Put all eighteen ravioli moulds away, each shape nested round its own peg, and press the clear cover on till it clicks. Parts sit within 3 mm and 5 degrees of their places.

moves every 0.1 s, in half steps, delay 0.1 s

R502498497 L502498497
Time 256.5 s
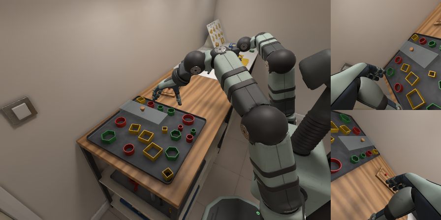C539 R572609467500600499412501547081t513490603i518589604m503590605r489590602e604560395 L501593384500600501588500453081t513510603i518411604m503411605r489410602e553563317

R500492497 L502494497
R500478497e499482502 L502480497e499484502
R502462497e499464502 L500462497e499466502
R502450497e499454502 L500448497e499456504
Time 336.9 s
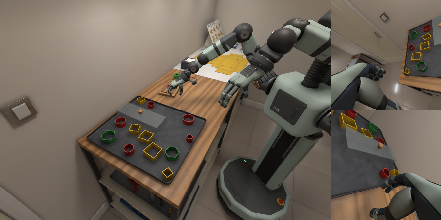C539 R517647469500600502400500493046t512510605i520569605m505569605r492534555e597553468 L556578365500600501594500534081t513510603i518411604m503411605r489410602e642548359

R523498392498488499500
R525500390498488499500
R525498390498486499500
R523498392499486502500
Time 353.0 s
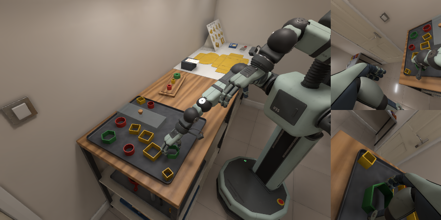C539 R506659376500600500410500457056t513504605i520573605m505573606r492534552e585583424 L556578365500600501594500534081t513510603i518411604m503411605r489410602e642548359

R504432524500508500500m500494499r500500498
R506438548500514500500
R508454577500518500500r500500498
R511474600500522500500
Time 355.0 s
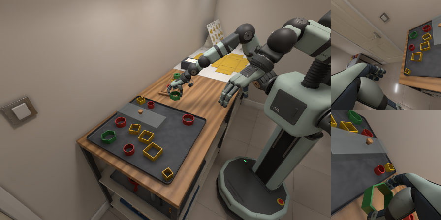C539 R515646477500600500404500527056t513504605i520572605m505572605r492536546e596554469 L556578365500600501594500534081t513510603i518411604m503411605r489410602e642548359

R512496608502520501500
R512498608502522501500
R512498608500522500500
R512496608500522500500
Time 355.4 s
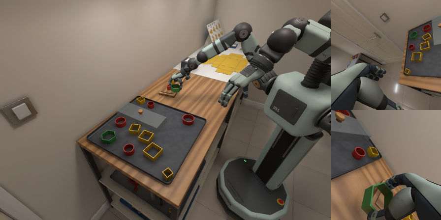C539 R517646497500600500408500540056t513504605i520572605m505572605r492536546e597555476 L556578365500600501594500534081t513510603i518411604m503411605r489410602e642548359

R514496609500522500500
R515498608502522501500
R513498607502522501500
R512498608500520500500
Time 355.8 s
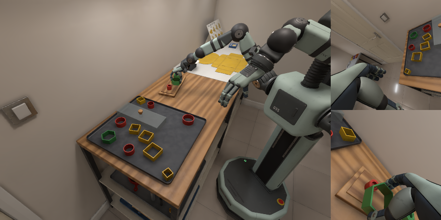C539 R519646523500600500417500556056t513504605i520572605m505572605r492536546e597558488 L556578365500600501594500534081t513510603i518411604m503411605r489410602e642548359

R512498608500520500500
R512498608500522500500
R513498607502522501500
R515500605502522501500
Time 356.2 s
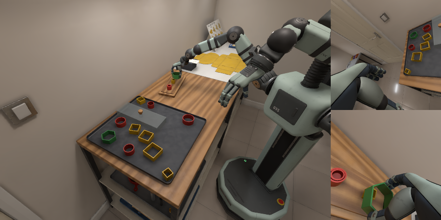C539 R521646546500600500426500568056t513504605i520572605m505572605r492536546e596564497 L556578365500600501594500534081t513510603i518411604m503411605r489410602e642548359

R512506595502520501500
R511512584500516500500
R507518559500512500500
R506522538502508501500
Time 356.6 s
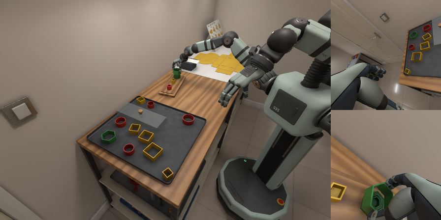C539 R523649563500600499435501576056t513504605i520572605m505572605r492536546e593573504 L556578365500600501594500534081t513510603i518411604m503411605r489410602e642548359

R503514515502504501500
hold
hold
R504498498
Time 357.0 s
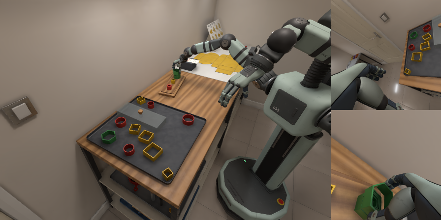C539 R523651566500600500436500577056t513504605i520572605m505572605r492536546e592575505 L556578365500600501594500534081t513510603i518411604m503411605r489410602e642548359

hold
R503498500
hold
R505498496
R506498495498498499500
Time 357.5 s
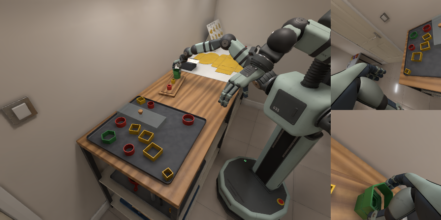C539 R523651566500600500436500577056t513504605i520572605m505572605r492536546e592575505 L556578365500600501594500534081t513510603i518411604m503411605r489410602e642548359

R505500496
R502502497500500500500
R501508498
R501508498
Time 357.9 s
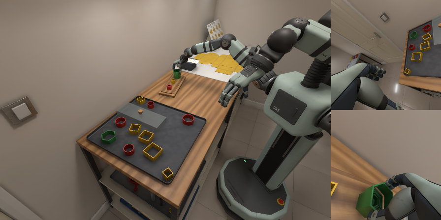C539 R523652565501600499436501577056t513504605i520572605m505572605r492536546e592575505 L556578365500600501594500534081t513510603i518411604m503411605r489410602e642548359

R503510500
R504508498
R504510498
R504510498
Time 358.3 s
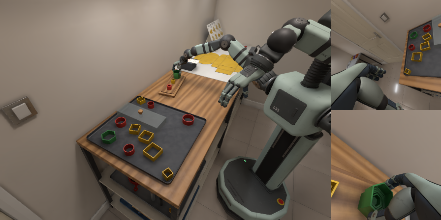C539 R523655565500600500436501577056t513504605i520572605m505572605r492536546e592576506 L556578365500600501594500534081t513510603i518411604m503411605r489410602e642548359

R503510500
R503508500
R501508498
R502508497
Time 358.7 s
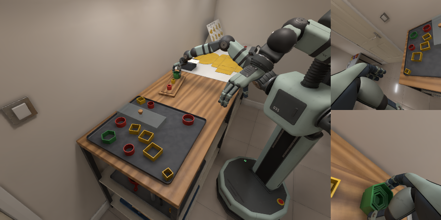C539 R523657565501600499436501577056t513504605i520572605m505572605r492536546e591578506 L556578365500600501594500534081t513510603i518411604m503411605r489410602e642548359

R502508497
R502508497500502500500
R504510498
R503506500
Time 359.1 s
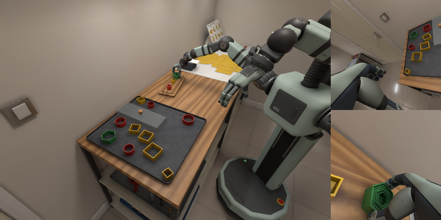C539 R523659565501600500437501577056t513504605i520572605m505572605r492536546e590579506 L556578365500600501594500534081t513510603i518411604m503411605r489410602e642548359

R503502500
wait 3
R504500498t501510500i500495500m500496500
R504502498t500503500i500498500m500499500
Rt500499500i500501500m500501500
hold
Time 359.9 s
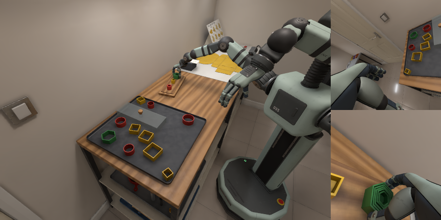C539 R523660565500600500437500577058t513503604i520573605m505573605r492536546e590579506 L556578365500600501594500534081t513510603i518411604m503411605r489410602e642548359

R503500500t500499500i500501500m500501500
R503494500t500499500i500501500m500501500
R503476500t500497500i500503500m500503500
R502458497t500496500i500506500m500506500r500499503
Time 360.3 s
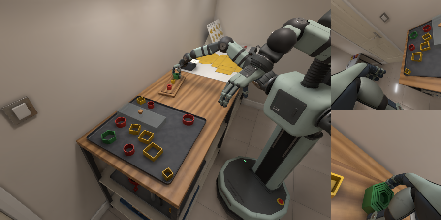C539 R523660565501600499437501577061t513501604i520574605m505574605r492536546e590579506 L556578365500600501594500534081t513510603i518411604m503411605r489410602e642548359

R502444497t500497500r500499504
R502442497t500499500r500500505
R504462498t500501500r500499505
R503484500r500499504
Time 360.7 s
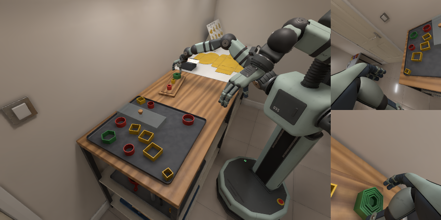C539 R523649565500600500437501577069t512498604i520580605m505580605r492535551e592575505 L556578365500600501594500534081t513510603i518411604m503411605r489410602e642548359

Rr500499503
hold
Rr500500501
Rr500500501
R504496495
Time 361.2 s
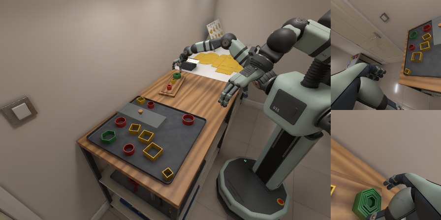C539 R523649565501600499437501577068t513499604i520580605m505580605r492534555e593574505 L556578365500600501594500534081t513510603i518411604m503411605r489410602e642548359

hold
R505498496
R504498498
hold
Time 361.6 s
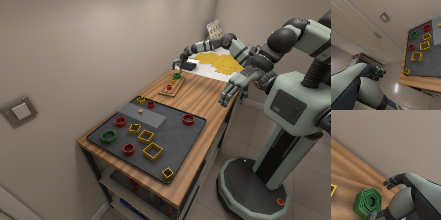C539 R523649565501600499437501577068t513499604i520580605m505580605r492534555e593574504 L556578365500600501594500534081t513510603i518411604m503411605r489410602e642548359

hold
B503501500
B510504500
B521509500
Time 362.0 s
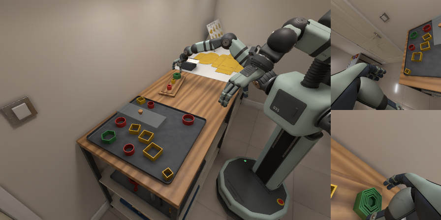C539 R523649565500600499437501577068t513499604i520580605m505580605r492534555e592574504 L556578365500600501594500534081t513510603i518411604m503411605r489410602e641548359

B533515501
B543519501
B549521501
B552522501
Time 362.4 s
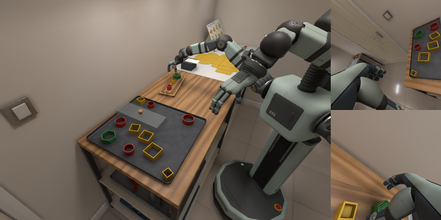C539 R509649551501600500437501577068t513499604i520580605m505580605r492534555e578574490 L542578351500600501594500535081t513510603i518411604m503411605r489410602e627548345

B553523501
B551522500
B546520500
B538517501
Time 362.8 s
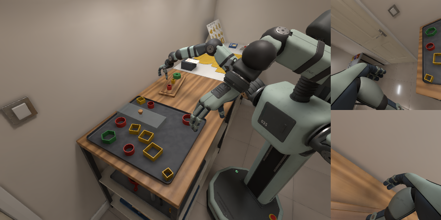C539 R491649535501600500436501577068t513499604i520580605m505580605r492534555e562574475 L525578335500600501594500535081t513510603i518411604m503411605r489410602e611548329

B529513501
B518507500
hold
hold
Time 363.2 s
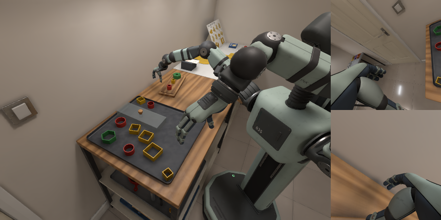C539 R484649528501600500436501577068t513499604i520580605m505580605r492534555e555574469 L518578328500600501594499535081t513510603i518411604m503411605r489410602e605548323

hold
hold
hold
hold
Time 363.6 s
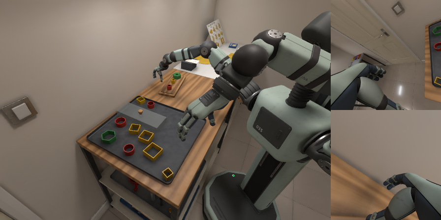C539 R485649529501600499436501577068t513499604i520580605m505580605r492534555e555574469 L519578329500600501594500535081t513510603i518411604m503411605r489410602e604548323

hold
hold
R502498481t500501500i500499500m500499500
R496498459t500504500i500496500m500496500 L504500498
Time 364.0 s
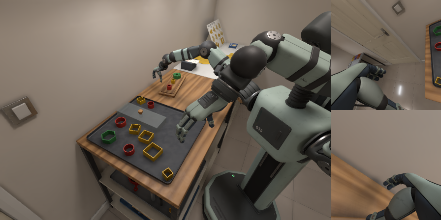C539 R485649528501600499436501577068t513499604i520580605m505580605r492534555e555573468 L519578329500600501594500535081t513510603i518411604m503411605r489410602e604548323

R491500440t500505500i500495500m500495500
R490502431500498500500t500505500i500495500m500495500
R487506422t500502500i500499500m500499500
R486508413t500507500i499497500m500497500r500500499
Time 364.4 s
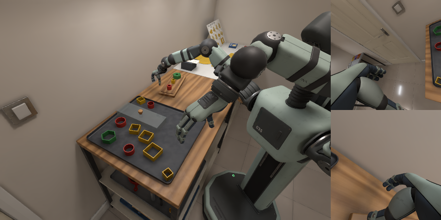C539 R482650514501600500436501577058t513504605i520574605m505575605r492534555e554569461 L518578329500600501594500535081t513510603i518411604m503411605r489410602e604548323

R483508401500498500500t500501500i500499500m500499500r499500500
R482506392t500505500i500497500m500497500r500500499
R480504388502498501500t500498500i500499500m500499500r500500501
R482506390i499500500
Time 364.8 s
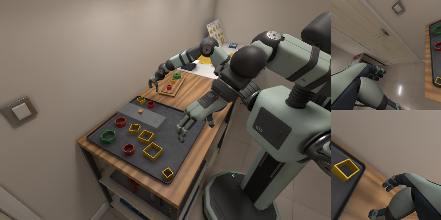C539 R478652493500600500435500576052t513508605i520572605m505573605r492534555e551565450 L519578329500600501594500535081t513510603i518411604m503411605r489410602e604548323

R485512399500498500500i500501500
R487522416t500499500
R491530443499498502500
R496532466
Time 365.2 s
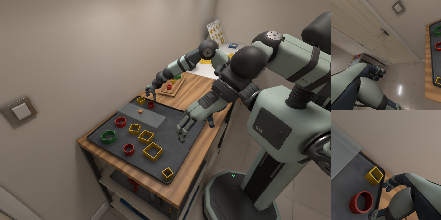C539 R475656475500600500434500575054t513506605i520573605m505573605r492534556e548565441 L519578329500600501594500535081t513510603i518411604m503411605r489410602e604548323

R501520486
hold
hold
hold
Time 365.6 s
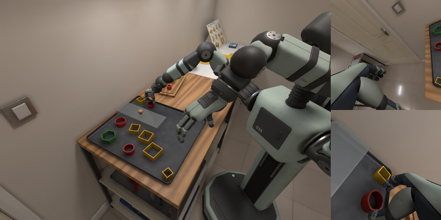C539 R475659473500600500434500575054t513506605i520573605m505573605r492534556e546566441 L519578329500600501594500535081t513510603i518411604m503411605r489410602e604548323

R503510500
R503522500t500501500i500498500m500498500
R503528500t500505500i500495500m500495500
R501524498500500500500i500495500m500495500
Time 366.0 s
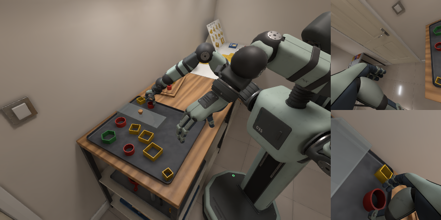C539 R475662473500600500434500575053t513506605i520572605m505572605r492534556e545568441 L519578329500600501594500535081t513510603i518411604m503411605r489410602e604548323

R503516500t500504500i500495500m500495500
Rt500504500i500495500m500495500
Rt500504500i500495500m500495500
Rt500504500i500495500m500495500
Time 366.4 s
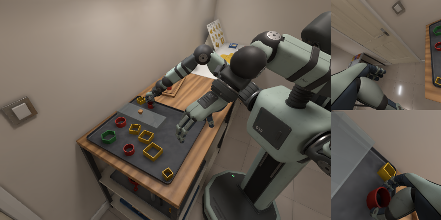C539 R475665473500600500434500575041t513512605i520565605m505565605r492534556e544570441 L519578329500600501594500535081t513510603i518411604m503411605r489410602e604548323

R501498498t500499500i500499500m500495500
Rt500504500i500499500m500499500r500500499
Rt500509499i500497500m500498499r500500498
Rt501514498i499495499m500496498r500500497
R503494500t501512498
R503480500t501512498i499492499m500493498r500500498
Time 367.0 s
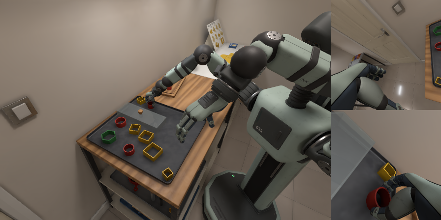C539 R475665473500600500434500575038t513513605i520564606m505563605r492534554e544570441 L519578329500600501594500535081t513510603i518411604m503411605r489410602e604548323

R503464500r500500498
R504448498r500500498
R506438499r500500498
R511432511500502500500
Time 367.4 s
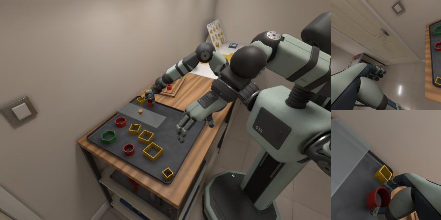C539 R475659474500600500434500575038t513513604i520563606m505563605r492534551e546567441 L519578329500600501594500535081t513510603i518411604m503411605r489410602e604548323

R524436528500506500500i499494499r500500498
R538450552500508500500
R552468571501508498500
R559484581500508500500t501513498m500494499r500501498
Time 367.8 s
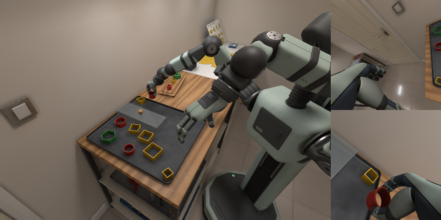C539 R480646481500600500437500578038t513513604i520563606m505563605r492534549e555559445 L519578329500600501594500535081t513510603i518411604m503411605r489410602e604548323

R559494584500508500500
R557498583500508500500
R559498581500508500500
R559500581500508500500r500501499e519500530
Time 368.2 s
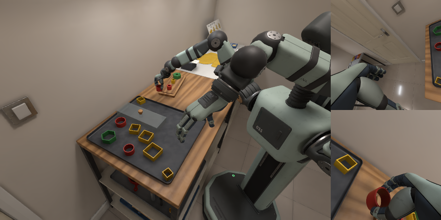C539 R490645497500600500441500581038t513513604i520563606m505563605r492535547e560558452 L519578329500600501594500535081t513510603i518411604m503411605r489410602e604548323

R558502578500508500500e506502512
R553506572501508498500e493506502
R546510561503506500500e488510503
R534516544502504501500e487514507
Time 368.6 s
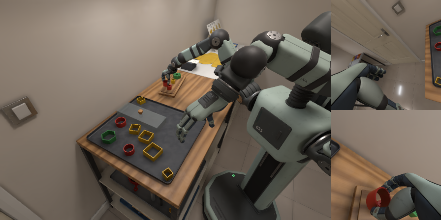C539 R502646513500600500446501584038t513513604i520563606m505563605r492536547e563558456 L519578329500600501594500535081t513510603i518411604m503411605r489410602e604548323

R524520528500504500500e487516507
R512514514e486512505
R506504505e492506501
hold
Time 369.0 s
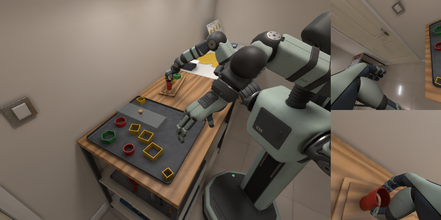C539 R506650520501600500448501585038t513513604i520563606m505563605r492536546e561560457 L519578329500600501594500535081t513510603i518411604m503411605r489410602e604548323

hold
hold
R502500497500500503500
R502502497501500506500
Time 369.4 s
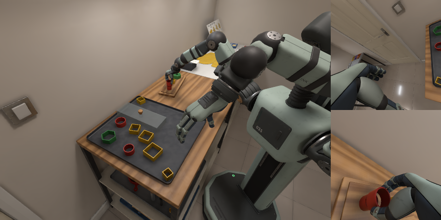C539 R507650520501600500448500585038t513513604i520563606m505563605r492536546e561560457 L519578329500600501594500535081t513510603i518411604m503411605r489410602e604548323

R502506497
R502508497
R501508498
R503508500
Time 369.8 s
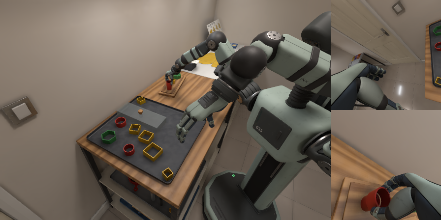C539 R506652520498600500448499585038t513513604i520563606m505563605r492536546e560560458 L519578329500600501594500535081t513510603i518411604m503411605r489410602e604548323

R503508500
R504508498
R503508500
R503508500
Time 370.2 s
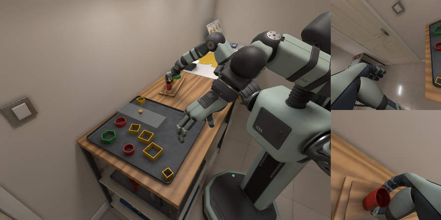C539 R506654520498600500448499585038t513513604i520563606m505563605r492536546e560561458 L519578329500600501594500535081t513510603i518411604m503411605r489410602e604548323

R501508498
R501508498
R503508500
R503508500
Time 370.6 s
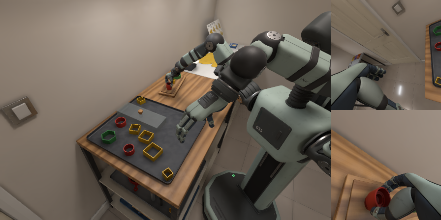C539 R506656520498600500448499585038t513513604i520563606m505563605r492536546e559562459 L519578329500600501594500535081t513510603i518411604m503411605r489410602e604548323

R502508497
R502508497
R503508500
R503506500
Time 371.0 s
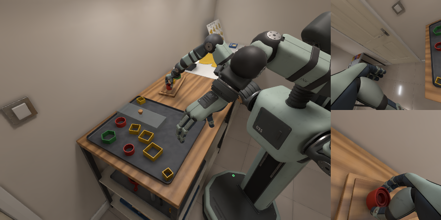C539 R506658520498600500448499585038t513513604i520563606m505563605r492536546e558563460 L519578329500600501594500535081t513510603i518411604m503411605r489410602e604548323

R503504500
hold
hold
hold
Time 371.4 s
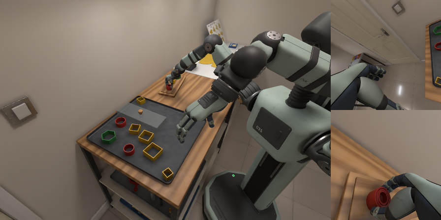C539 R506660520498600500448499585038t513512604i520563605m505563605r492536546e558564460 L519578329500600501594500535081t513510603i518411604m503411605r489410602e604548323

Rt500506499i500497499m500497499
R501500498t500501500i500499500m500499500
Rt500499500i500501500m500501500
hold
Rt500499500i500501500m500501500
R503494500i500502500m500502500
R503478500t500495500i500505500m500506500
R502458497t500495500i500507500m500508500r500499504
R502444491500498500500t500497500i500505500m500506500r500498506
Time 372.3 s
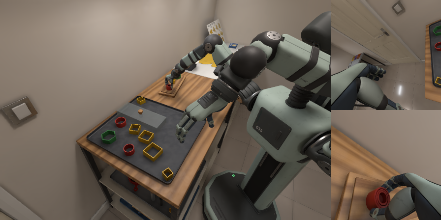C539 R506657520498600500448499585047t512508604i520568606m505568606r492536547e559562459 L518578329500600501594500535081t513510603i518411604m503411605r489410602e604548323

R498440480500496500500t500501500i500501500m500501500r500498507
R484454455500490500500t500498500i500503500m500502500
R472474428500486500500t500495500i500506500m500506500r500500503
R466488407500484500500
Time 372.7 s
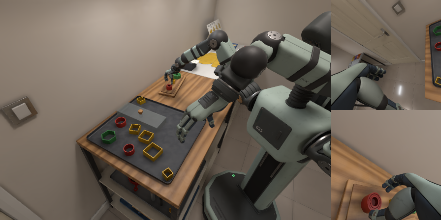C539 R504647514498600500444499583053t512506604i520572606m505572606r492534554e562557452 L519578329500600501594500535081t513510603i518411604m503411605r489410602e604548323

R463494398500484500500
R464496393500482500500
R464498393500480500500
R463498395500482500500
